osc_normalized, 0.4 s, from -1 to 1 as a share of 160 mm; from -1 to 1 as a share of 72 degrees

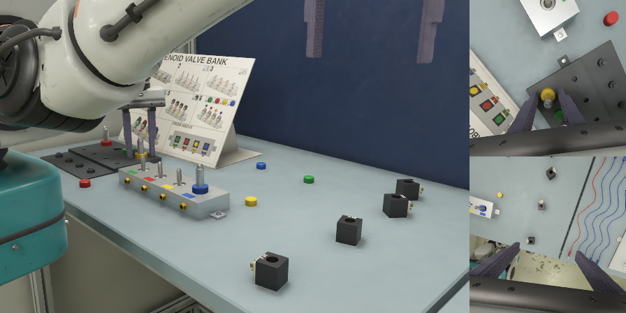R 360 -420 309, 0 0 -100, 0 -100 0, 128. L 574 248 17, 0 0 -100, -86 52 0, 46. Base. Camera -188 -635 339, 77 58 -28, 60 -80 1

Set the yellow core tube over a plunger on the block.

[0.000, 0.000, 0.000, 0.000, 0.000, 0.000, -1.00, 0.003, -0.003, -0.007, 0.000, 0.000, 0.000, 0.90, 0.000, 0.000, 0.000]
